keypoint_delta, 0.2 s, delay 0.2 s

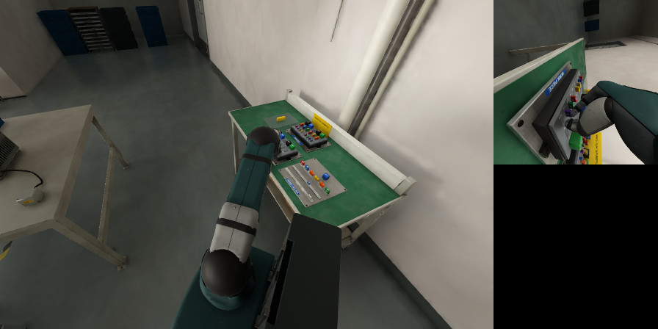R 198 747 845, 59 75 31, -36 -10 93, 1, tips 15 36 124, 15 60 126, 6 44 72. Base. Head -68 46. Camera 1618, 0 72 69, 100 0 0

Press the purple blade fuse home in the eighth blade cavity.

R497471491500502493496503501t500497500i500500499m500500502 B500500500 E501500
